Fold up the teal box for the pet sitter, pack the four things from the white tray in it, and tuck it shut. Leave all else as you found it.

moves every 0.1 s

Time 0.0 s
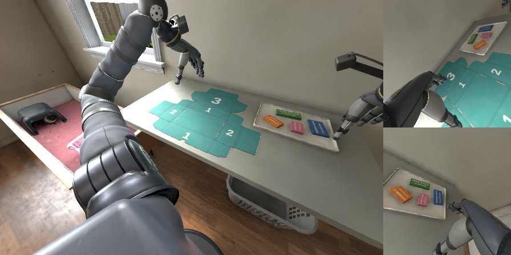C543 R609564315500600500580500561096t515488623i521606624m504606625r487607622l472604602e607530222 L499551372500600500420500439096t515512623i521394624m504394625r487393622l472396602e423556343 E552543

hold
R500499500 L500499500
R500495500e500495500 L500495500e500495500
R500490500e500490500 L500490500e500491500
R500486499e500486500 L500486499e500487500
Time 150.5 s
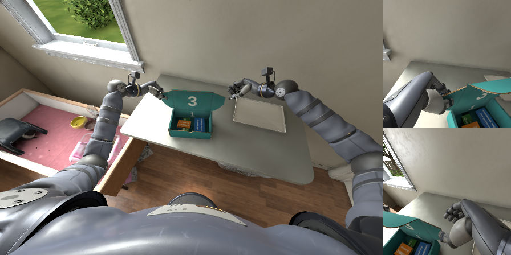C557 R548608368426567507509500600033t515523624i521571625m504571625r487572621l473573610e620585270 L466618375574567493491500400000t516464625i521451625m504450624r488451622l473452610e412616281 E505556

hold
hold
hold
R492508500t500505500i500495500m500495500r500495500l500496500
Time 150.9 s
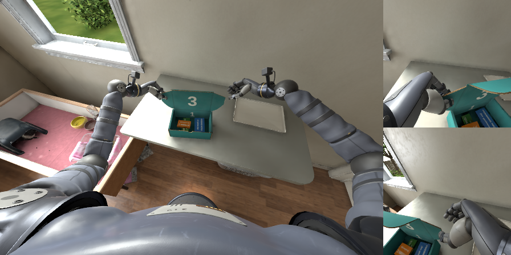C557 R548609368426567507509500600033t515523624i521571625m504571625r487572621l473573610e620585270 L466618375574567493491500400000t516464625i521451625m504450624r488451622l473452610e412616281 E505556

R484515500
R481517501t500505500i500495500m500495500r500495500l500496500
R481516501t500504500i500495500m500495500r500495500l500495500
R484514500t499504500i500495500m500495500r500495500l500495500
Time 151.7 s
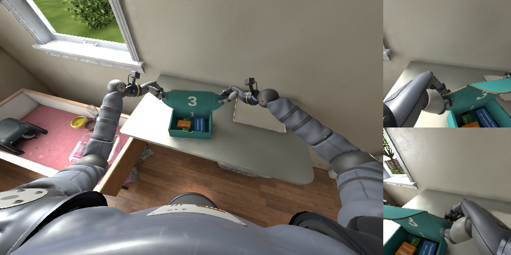C557 R537618368426567507509500600010t515533624i521559626m504559625r487559622l473561610e615591273 L466618375574567493491500400000t516464625i521451625m504450624r488451622l473452610e412616281 E505556

Rt500504500i500494500m500495500r500495500l500494500
Rt500504500i500494500m500495500r500495500l500494500
R500500500500501500500t500504500i500495500m500495500r500495500 L500500499500499500500t501486495i499504498r500503498
R499500496499508500500t500505500 L500500495500492500500
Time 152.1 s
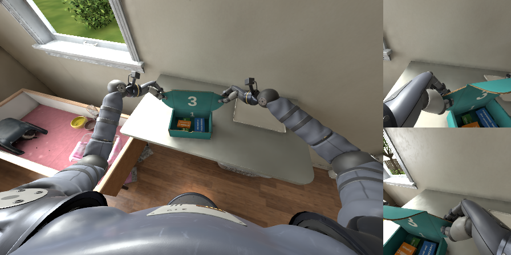C557 R538618368426567507510500600001t515537625i521553626m504553625r487553622l473554610e615591273 L466618375574567494492500400000t516464625i521451625m504450624r488452622l473452610e412616281 E505556

R498500492499515500500t500504498i499497498m500500499r500494500l500495499 L500500491500485500500
R497500490500518500500t501509496i499495497m501499498r501498499 L500500489500482500500
R496500490500519500500t501514495i499494497m501498498r501497499 L501500490500481500500e513517479
R496500491500519500500r501496498e489521492 L502500490500481499500
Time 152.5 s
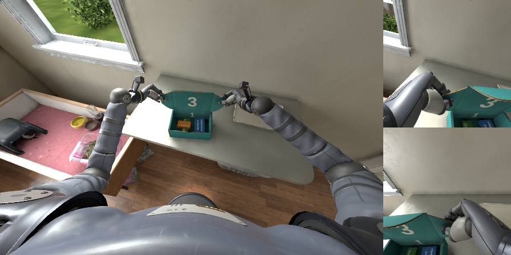C557 R537618365431567527537500593000t515538624i521551625m504553625r487553623l473549609e613598268 L466618372572567516521500402000t515464625i521451625m504450624r487450622l473452610e415622272 E505556

R496500491500519500500t502513496r501496498e485521494 L504500490500481499500i500502499r501505498
R495500491500520500500t502512496r501495498e481523496 L505501490500481500500
R493500490500520501500m500497499e477523498 L506501490500481500500
R491501490500520501500e474522501 L507501489500481499500e529512485
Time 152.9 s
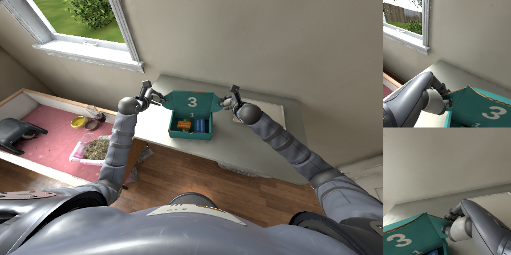C557 R536618362441567544560500580000t515538624i521552625m504553625r487553623l473549609e606607266 L467618369566567534545501410000t515464624i521451625m504450624r487451622l473452610e424628264 E505556

R489501491500519501500 L508501489499481499500e520508488
R487501491500519501500 L510501489499481500500t503485495i500504498e512504492
R485501491500519501500 L512501489500481500500e511503496
R483501491500519500500 L515502489501481499500e515503498
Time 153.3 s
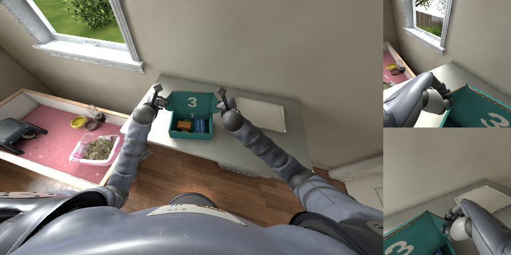C557 R532618358458566562583500557000t515539624i521553626m504552625r488550622l473549609e593615268 L470618364552566554571501430000t516463624i521450626m504450624r487453621l473452610e431631260 E505556

R480502492500518500500 L519502490500482499500e520503501
R479502495501516501500i500491497r500499499 L521502493500484499500e520501506
R480502497501513501500 L521502495501487499500t501487495i499508497r500499501e516499508
R483504495502507501500 L517504493502493499500e504500501
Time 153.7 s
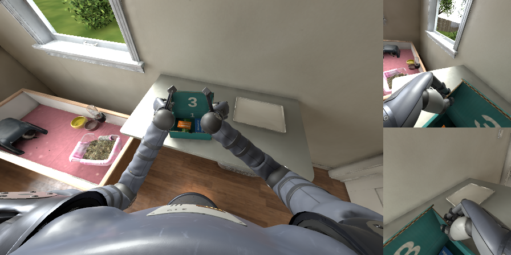C557 R527618357472565571593500537000t517540624i521557627m504553625r488549621l473549609e577620272 L475618361539565565585501448000t518462624i522446627m504450624r488455620l473452610e438631261 E505556

R487508491504501502500t498509497i499488496m500498499 L512507489503499497500t498488496m500502499e492501492
R490512486506498503500 L509512485505503496500e482502484
R491515484507497504500 L507515484506504496500e480503477
R492517485506496504500 L506518484506504495500e483502473
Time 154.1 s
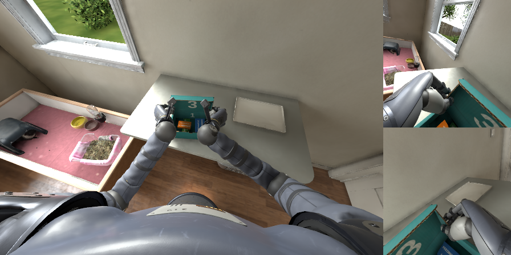C557 R525621352473557578594499533002t517540624i522560628m504555626r488549621l473549609e577623267 L476621356540557572587502451001t517462624i522444627m504448625r488454621l473452610e432632255 E505556

R494519486506495504500 L505520486505505495500
R496521488506494504500t499507497m500494497 L504522488505506495500
R497521490505494503500 L503522490504506495500
R499520492504494503500 L501522492503507496500
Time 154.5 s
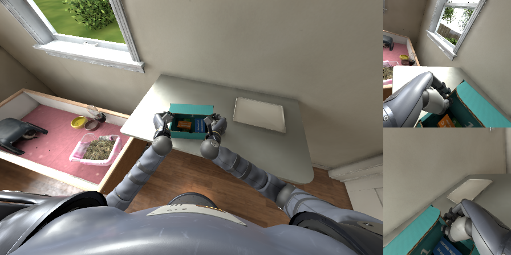C557 R525627347468546583593499537003t515539623i522560628m504555626r488549621l473549609e583625258 L474627351546546576585501448002t515462624i522444627m504447625r488453622l473452610e425632243 E505556

R501518494503494503500 L500520495502507497500t500489496i498513495m501506497r500502499
R500513497501495502500 L501515498500505498500
hold
L504506501
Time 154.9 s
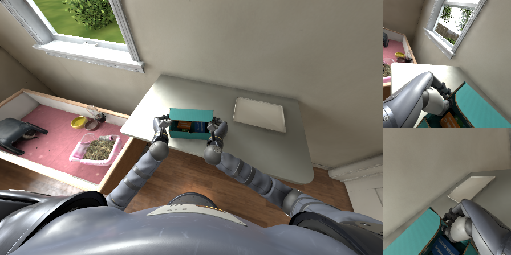C557 R526631344464542583592499540003t514539623i522558627m504555626r488549621l473549609e586625253 L473630349550541576583501444003t514464624i522445627m505447625r487453621l473452610e421631238 E505556

R496504501 L504505501498503500500t502487496
hold
Rt501506498i499489496m501496498
R498504501499497500500t500502499i500496499m500499499
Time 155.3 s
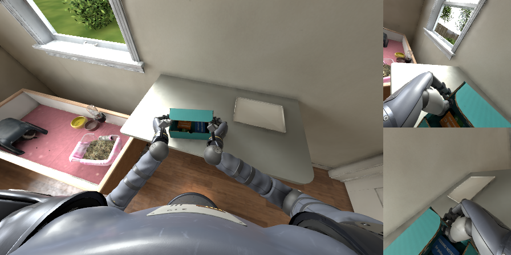C557 R526631344464542583592499540003t514538623i522558627m504555626r488549621l473549609e586625253 L473630349550541576583501444003t514464624i522445627m505447625r487453621l473452610e421631238 E505556

R499503500t500499500i500501500m500501500r500501500l500501500
R500503500t500498500i500502500m500502500r500503500l500502500 Lt503487497
R500502499t500497500i499503499m500504500r500504500l500504500 L504505501
R500501493t500496500i499503499m500504500r500505500l499505500
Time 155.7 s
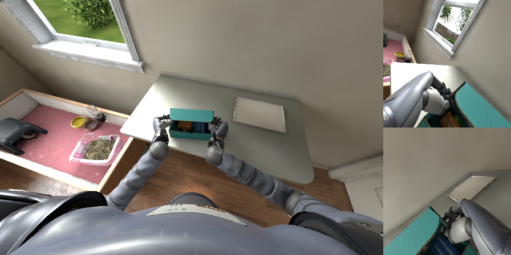C557 R526631343462542582591499542009t514536623i522562627m504558625r488552620l473552609e588625252 L474630349551541576583501444003t515464624i522446627m505448625r487454621l473452610e422631238 E505556

R500500487499498501500t500487501i500514499m500513500r500517501l499516501e507499494
R500500481499496500500t500479501i499520498m500522500r500520501l498524501e512497491
R502499478500494500500t500474501i499526497m500525499r500524501l500527501e519494487
R514498480500489500500t501479500i499517498r500523500l500524499e536484484
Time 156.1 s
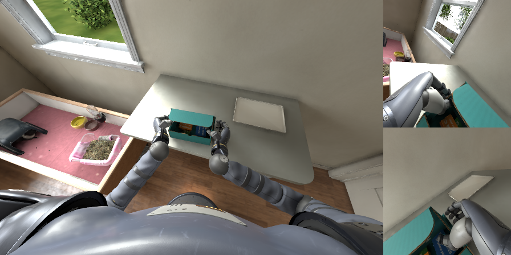C557 R526631336457542580588500547049t514516625i521582625m504579626r488572622l471575610e593623248 L474631348552542575582500443000t516464625i521449626m505450624r488454621l473452610e421631238 E505556

R524495485499486499500t501489500i500507500m500510500r500517500l501515499e550472485
R524480493495486497500l501507499e547466498
R517465499490486493500t500499500l501503499e538464515
R508457505487484490500i500499500e529463529
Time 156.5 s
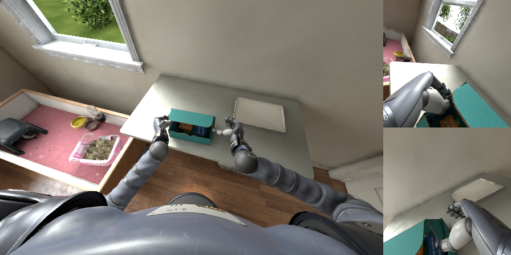C557 R535620331443554563575501567068t515505625i521589625m504589625r488589622l473590609e612610247 L474631349552542575582500443000t517464625i521449626m505450624r488454621l473452610e421631238 E505556

R501456509484482488500e520461540
R492460512483481487500e508464549
R484465515483480486500
R476472518482480486500
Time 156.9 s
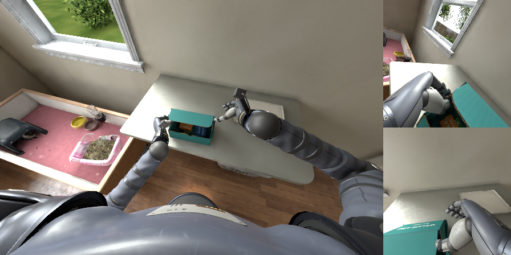C557 R531604336443577530553507584068t515505625i521589625m504589625r488589622l473588609e616594268 L474631349552542575582500443000t517464625i521449626m505450624r488454621l473452610e421631238 E505556

R469477521482480487500
R465482521482480487500
R464486520482480487500
R463492517483480487500
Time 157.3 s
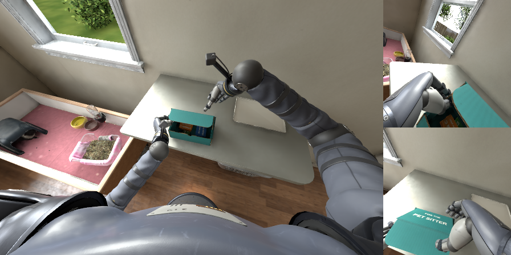C557 R518598342454589496532521592068t515505625i521589625m504589625r488589622l473588609e600583292 L474631348552542575582500443000t517464625i521449626m505450624r488454621l473452610e421631238 E505556

R462499515484481487500
R464507512485483488500
R469515509487485490500
R476524507490489492500e470491512
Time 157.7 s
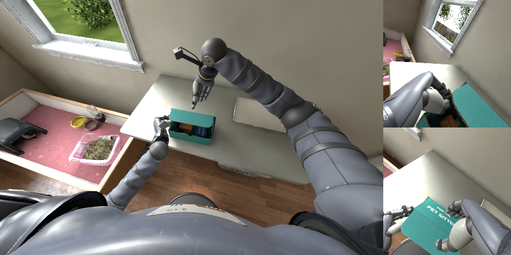C557 R502602347478590462511541591068t515505625i521589625m504589625r488589622l473588609e580576305 L475631348552542575582500443000t517464625i521449626m505450624r488454621l473452610e421631238 E505556

R483530505493492494500e480491508
R491529503497495497500e491498503 Lt500487495m500502499
R496524502499498499500
R499513501
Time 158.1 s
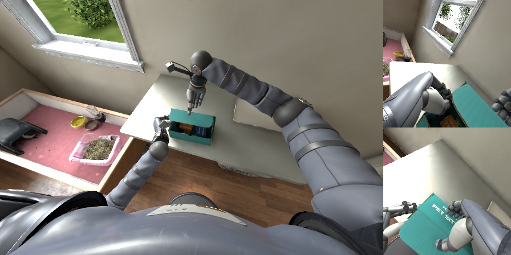C557 R499613348485589456507545589068t515505625i521589625m504589625r488589622l473588609e574574307 L474631348552542575582500443000t516464624i521449626m505450624r488454621l473452610e421631238 E505556

R500504500
hold
hold
R501500494501506500500
R502501488501512500500
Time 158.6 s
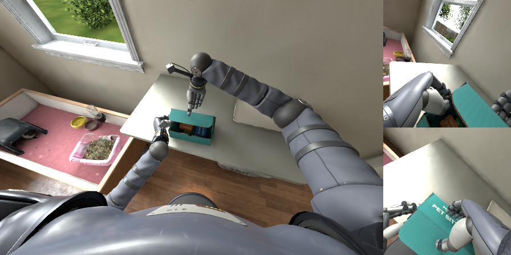C557 R499613347483589457510544589068t515505625i521589625m504589625r488589622l473588609e574575307 L474631348552542574582500443000t516464624i521449626m505450624r488454621l473452610e421631238 E505556

R503501488501511500500
R502500492501508500500
hold
R500501499500502500500
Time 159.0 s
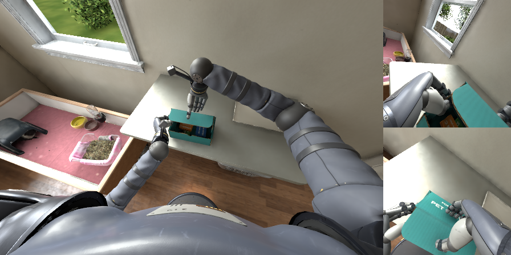C557 R499614343478590461521543588068t515505625i521589625m504589625r488589622l473588609e576577306 L474631349552542574582500443000t516464624i521449626m505450624r488454621l473452610e421631238 E505556

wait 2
L500502500t500490497i499505498
L500501500t500497499i500502500m500501500
L500500500500500500500t500501500i500499500m500499500r500499500l500499500
L499500498t500502500i500498501m500498500r500497500l500498500
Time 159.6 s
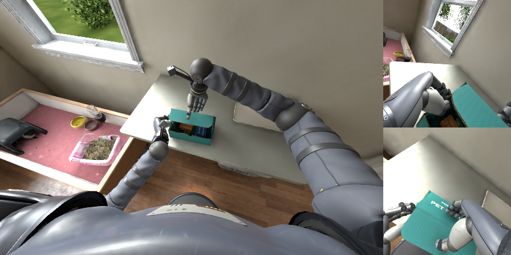C557 R499614343478589461522543587068t515505625i521589625m504589625r488589622l473588609e576577306 L474631348552542575582500443001t516466624i521449626m505450624r488454621l473451610e421631238 E505556

L498500493499501500500t500503500i500494501m500496500r500496500l500496500e492497496
L497499487499503500500t500503500m500495500r500495500l499495500e486495492
L494499481500506500500t499511500i500481500m500487501r499481501l499480501e476491487
L489499479501510500500t499518500i501473497m500478501r499477501l500479500
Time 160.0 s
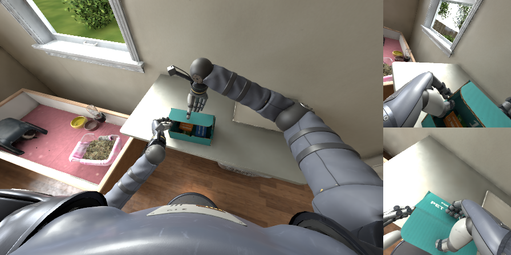C557 R499614343478589461522543587069t515505625i521589625m504589625r488589622l473588609e576577306 L473630343555542572579500439012t516470625i521443627m505443624r487446621l472443610e415629234 E505556

L478499485500514500500t499519500i500472496m500482501r500476501l500479500
L470498494499517502500t500511500i500485499m499484501r501486500l500488500
Rm500499500 L472497503495515508500t500503500i499496501r501490500l500489499e439457523
L478497510490512515500
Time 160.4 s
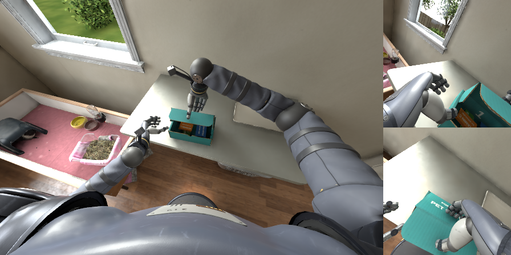C557 R499614343478590461522543588069t515505625i521589625m504590625r488589622l473588609e577577306 L464630339567545559566501425052t515487625i521417625m504423625r487423622l472422610e390614236 E505556

L481497516487511520500i500502500
Rm501498500 L481497520486513523500
L482498523487515523500
L484500527488517523500
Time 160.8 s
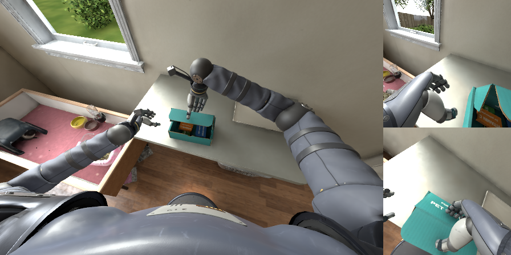C557 R499614343478590461522543588069t515505625i521589625m504589625r488589622l473588609e576577306 L454630347556576533547504412051t515486625i521420625m504420626r488419622l472417609e377596257 E505556

L489501532490519522500
L494501537493522520500
L501502540495525517500
L505503541497527514500
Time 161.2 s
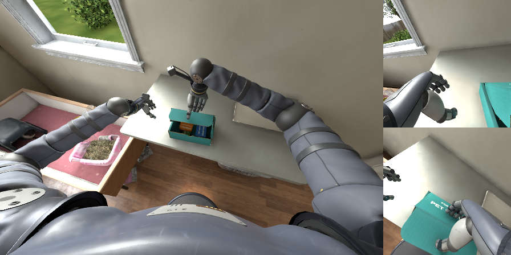C557 R499614343478590461522543588069t515505625i521589625m504589625r488589622l473588609e576577306 L450632359538592510520503402051t515486625i521420625m504420626r488419622l472417609e380590275 E505556

L510505536499528512500
L515507530499529510500
L520509521499529508500
Rm499499499 L523510514500530506500
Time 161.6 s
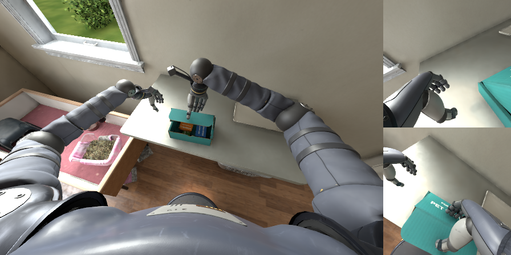C557 R499614343478590461522543588069t515505625i521589625m504589625r488589622l473588609e576577306 L456635374521597493471499404051t515486625i521420625m504420626r488419622l472417609e390589290 E505556

L526513506500530504500
L529514500499528502500
L531515496499525502500
L531515493500520501500
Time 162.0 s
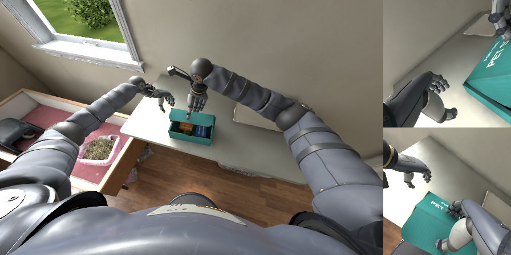C557 R499614343478589461522543587068t515505625i521589625m504588624r488589622l473588609e576577306 L468641375512598484435496425051t515486625i521420625m504420626r488419622l472417609e402591299 E505556

Rm500500501 L529514490500513501500
L524513487500507501500
R499501498502500499500 L513508488500503500500
R499502497504500499500 L503503490
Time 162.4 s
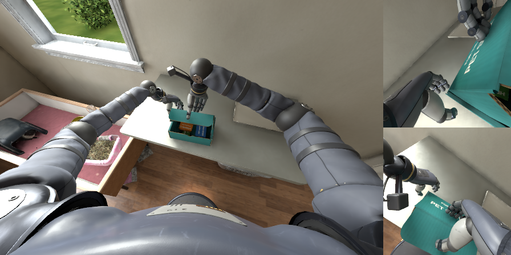C557 R499614343478590462522542588068t515505625i521589625m504588625r488589622l473589609e576577306 L478647370509598482425495434051t515486625i521420625m504420626r488419622l472417609e407594301 E505556

R499504496506499499500 L498500493500500500500
R499506496509500498500m501500500 L498500494
R499508495512500497500 L499500496
R499510494514500496500 L499500497
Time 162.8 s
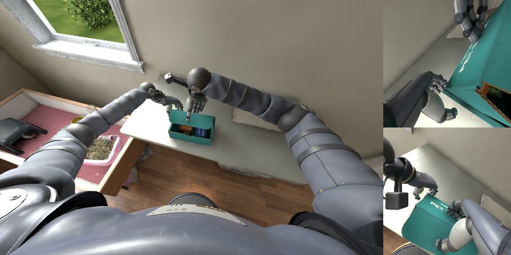C557 R499616342481595475523529593068t515505625i521589625m504589625r488589622l473589609e578579305 L477647368509598482425495434051t515486625i521420625m504420626r488419622l472417609e405594299 E505556

R499511495514500496500t500500499 L499499498
R499512497513500497500
R500512498512500498500
R500512500510500498500t500502500 L500500500
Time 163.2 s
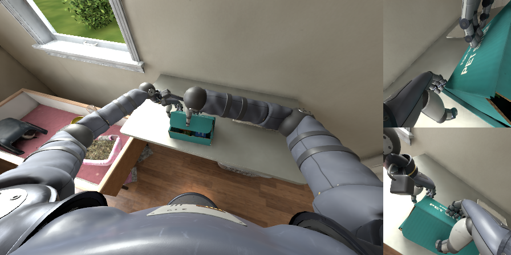C557 R499621341486599494524509597069t515504624i521589625m504589625r488589622l473589609e579581304 L477647367509598482425495434051t515486625i521420625m504420626r488419622l472417609e405594299 E505556

R501513502509500498500
R501513503507500498500e500502499
R501512505505500498500t500502501
R502512507504500499500
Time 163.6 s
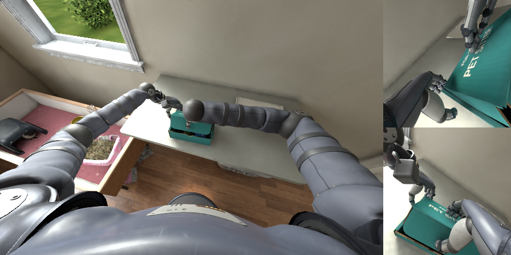C557 R499626342488599504524499597070t515504624i521589625m504589625r488589622l473589609e579583303 L477647367509598482425495434051t515486625i521420625m504420626r488419622l472417609e405594299 E505556

R502511505504501499500t499504501
R501509503505501499500
Rt500507501
R501502502t500508501
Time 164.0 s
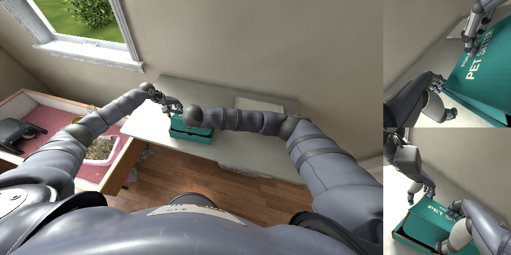C557 R499629343490599509524493597072t514501624i521589625m504589625r488589622l473589609e579585302 L477647367509598482425495434052t515486625i521418625m504420626r488419622l472417609e405594299 E505556

Rt501509501
Li500502501
Rt501509500
Li500503501
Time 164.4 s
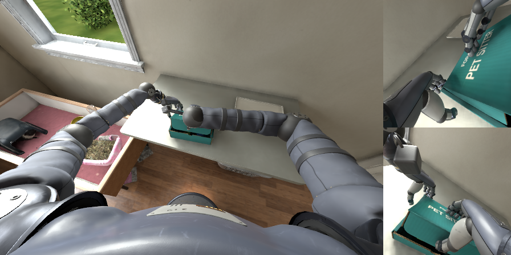C557 R499630343490599510524493597070t514504625i521589625m504589625r488589622l473589609e579585302 L477646367509598482425495434052t515486625i521418626m504420626r488419622l472417609e405594299 E505556

Rt502508500 Li501503500
Rm499500500
Li501504499
R501502502502500499500
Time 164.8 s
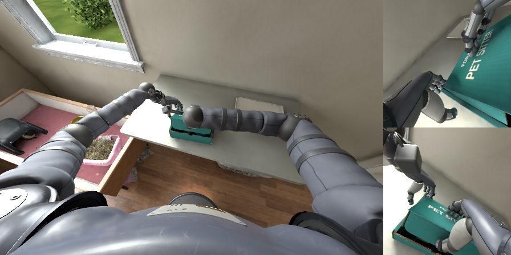C557 R499630343490599510524493597069t514505624i521589625m504589625r488589622l473589609e579585302 L477646367509598483425495434052t515486625i521419626m504420626r488419622l472417609e405594299 E505556

R501506499507499498500t503507500m500499500
R501509496512498497500
R501510493514499497500
R500508492510500498500
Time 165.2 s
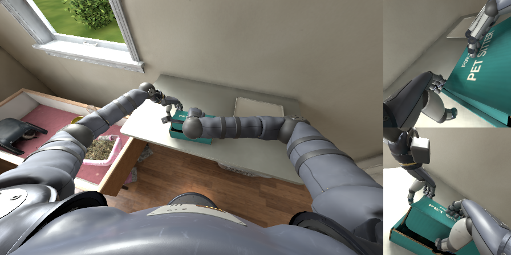C557 R500632342493597524521478595067t517507624i521589625m504590625r488589622l473589609e579587301 L477647367509598482425495434052t515486625i521419625m504420626r488419622l472417609e405594299 E505556

R499502493499500500500t500504501
R499498494490500502500t499503501e501496502
R499499495488500502500t499503500m500495500
R499504496491500502500t499503500m500498500r499500500 Li500499500
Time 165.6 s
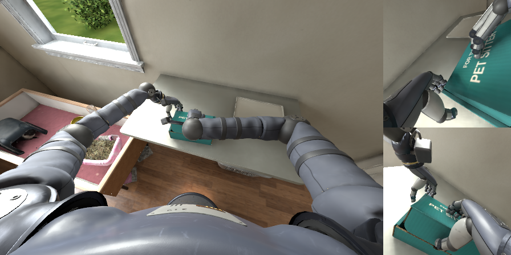C557 R499632339491598517521485597071t516506625i521590625m504594625r488591622l473590609e579587301 L477647367509598482425495434050t515486625i521422625m504420626r488419622l472417609e405594299 E505556

R499509496494500501500t499505500i500496501r500499500l499498500 Li500498500
R499514495495500501500t499506500i500494501
R499519494r500498500
R499523495t500504500r500498501
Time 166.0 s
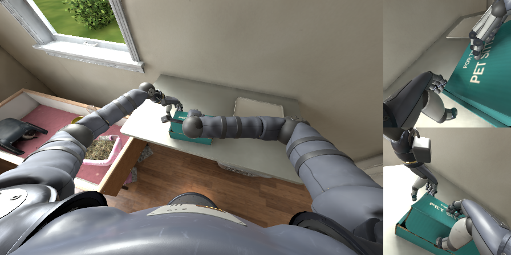C557 R499632339490598515522487597071t515509625i521592625m504597624r488594621l473585610e579588302 L477646367509598482425495434051t515486625i521420625m504420626r488419622l472417609e405594300 E505556

R500527495
R500529496l499506498
R500529497r500497501
R500529497
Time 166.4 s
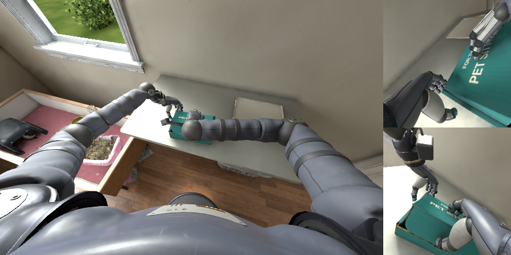C557 R498633339491598519522483596074t515508625i521595625m504600623r488598621l473587610e578589302 L477646368509598483425495434051t515486625i521420625m504420626r488419622l472417609e405594301 E505556

hold
hold
R501517499490499501500e503500499 L499502503500498500500
R501506500490498501500 L499502502500496500500
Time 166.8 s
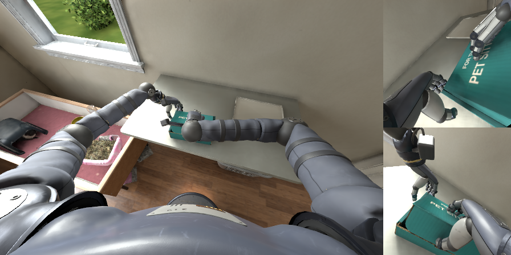C557 R499633339491598519521484596075t516508625i521596625m505601624r488598621l473587610e578588302 L477646368509598483426495433051t515486625i521420625m504420626r488419622l472417609e404594300 E505556

R501499503494499500500r499497501 L499502501
R502495505498499500500r500498501 L500500499
R502492506t500506500m500495501r500499500
R502492508499500501500i500495500m500498500 L500499498
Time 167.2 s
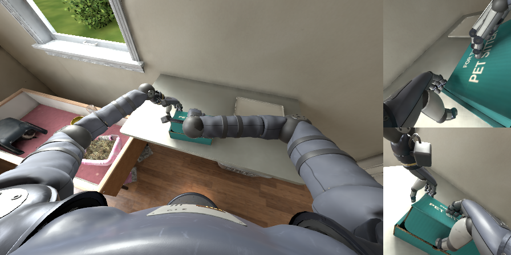C557 R499630339491598516520486597068t516507625i521589626m504593625r488595622l473587610e580586301 L477646366509598483427495432051t515486625i521420625m504420626r488419622l472417609e403594298 E505556

R502496510498500501500t500507500m500498500
R502501510496500501500r500499500 L500501499
R502503509496501501500t501506500
R502503508 Li500502500
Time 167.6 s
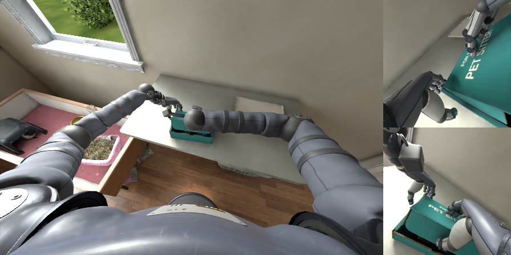C557 R500630342490599512520491597065t514508625i521586626m504591625r488594622l473587610e580585302 L477646366509598483427495431052t515486625i521418625m504420626r488419622l472417609e403594298 E505556

R501502505499500500500t502504500
Rt502502500i500501500m500501500 L501501499
Rt502501500 Li501503501
hold
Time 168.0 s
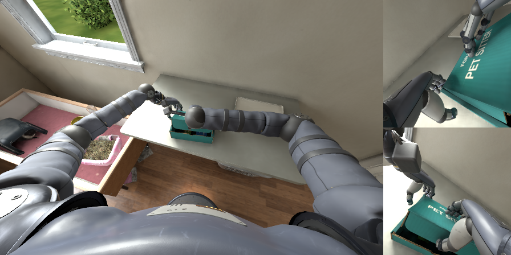C557 R500630343490599510520492598067t514506624i521586626m504591625r488593622l473587610e580585302 L477646366509598483428495431052t515486625i520418625m504420626r488419622l472417609e403594298 E505556

Rt501502500 Li501503500
Rt501502500m500501500
Li501504500
Rt501504500 Li501504500
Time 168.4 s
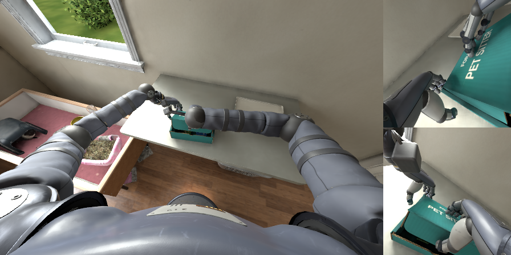C557 R500630343490599510520492598070t514504624i521587626m504592625r488593622l473587610e580585302 L477646366509598483428495431052t515486625i520419626m504420626r488419622l472417609e403594298 E505556

hold
R500501500502500500500t501506501i500499500m500499500 Li501504499
R501503498506498499500
R501506496509497498500e503501498
